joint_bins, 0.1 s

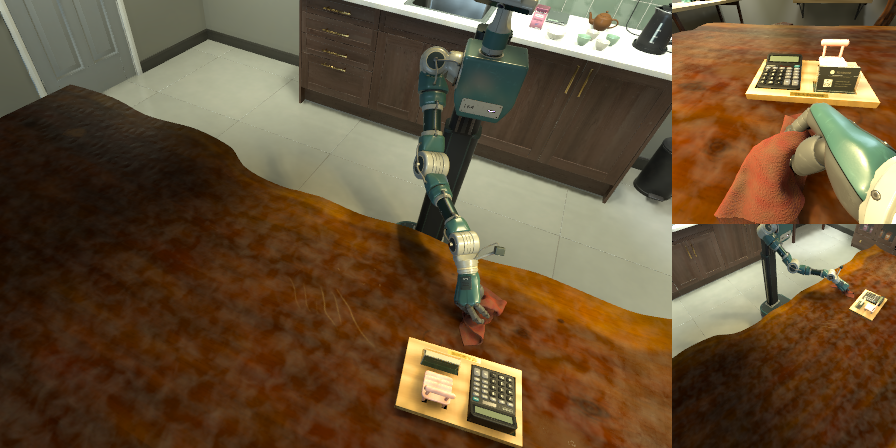R joints 41 -11 -29 46 12 -35 50, 701 165 788, 11 60 -80, 99 -17 2, 0, tips -10 41 119, 23 43 123, 8 58 128, -10 43 56, -22 42 50. Torso joints 712. Base. Camera 1499 -121 1840, -68 -16 -71, -29 95 7

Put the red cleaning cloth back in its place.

133 125 128 118 131 133 125 0 128 128 128 128 128 128 128 128 128 128 128 128 128 128 128 128 128 128 128
